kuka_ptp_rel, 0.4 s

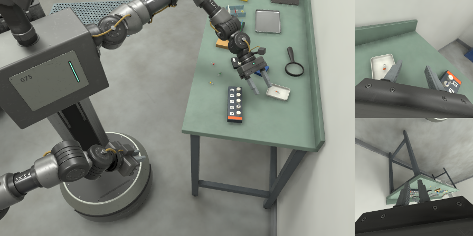R joints 88 8 -81 95 -60 11 82, 459 123 950, -17 62 -76, -98 -18 8, 20. L joints 49 103 -85 96 4 9 -88, 451 702 896, 84 -2 -54, -2 -100 2, 60. Torso joints 660. Camera 938 11 1811, -50 29 -81, 55 83 -5

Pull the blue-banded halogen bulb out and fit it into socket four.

R: PTP_REL {A1 0.07, A2 -0.03, A3 0.03, A4 -0.03, A5 -0.04, A6 0.06, A7 0.04}
L: PTP_REL {A1 -2.52, A2 1.12, A3 -3.90, A4 4.72, A5 10.68, A6 8.74, A7 -7.44}
